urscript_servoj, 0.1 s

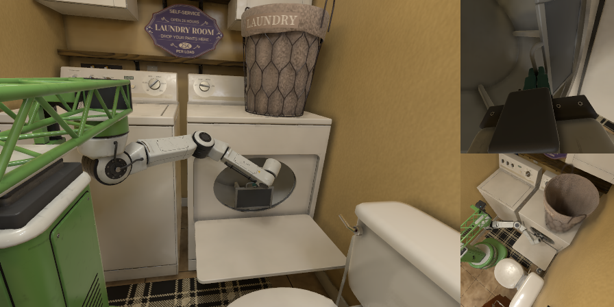R joints 49 93 124 64 113 85 149, 701 -607 550, 72 8 -69, -69 1 -72, 7. Torso joints 19. Camera -379 -248 1089, 93 -18 -31, -18 -98 5
servoj([0.8532, 1.6176, 2.1725, 1.1151, 1.9644, 1.4884, 2.5931])
rq_move(236)
set_torso([0.019])

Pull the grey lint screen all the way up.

servoj([0.8502, 1.6362, 2.1657, 1.1259, 1.9556, 1.5030, 2.5944])
rq_move(255)
